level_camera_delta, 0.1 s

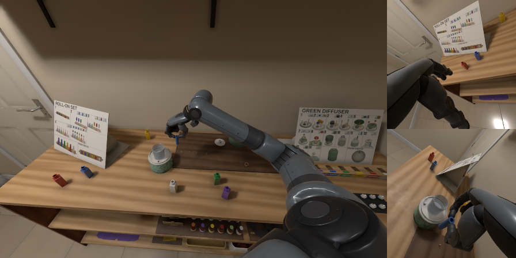R -79 413 463, -4 100 1, -96 -4 26, 3, tips 17 31 108, 25 56 109, 6 44 67, -13 42 59. L -547 320 72, -1 100 -1, 43 -1 -90, 96, tips 17 13 122, 29 -106 123, 6 -107 125, -18 -107 121. Base. Head -25 38. Camera 611, 0 62 79, 100 0 0

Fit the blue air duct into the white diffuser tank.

R452505478500500500497t501503499i500498499m500500500r500499501 L500500500500500500500 B500500500 E501500
